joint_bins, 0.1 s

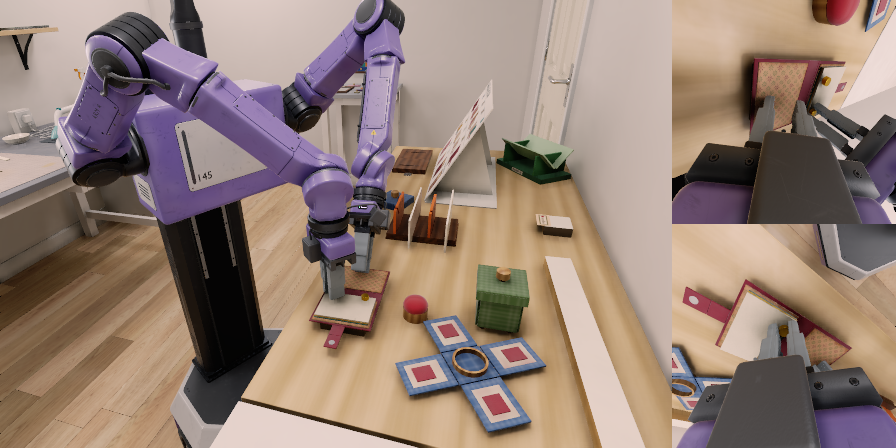R joints 135 -8 33 92 -8 -56 164, 481 -3 847, 0 1 -100, -97 23 1, 13. L joints 143 24 20 127 -62 3 91, 463 84 846, 34 -53 -78, 42 -65 63, 25. Torso joints 657. Base. Camera 961 -382 1303, -68 56 -47, 65 75 -5

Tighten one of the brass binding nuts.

128 128 128 128 128 128 128 0 128 128 128 128 128 128 128 71 128 128 128 128
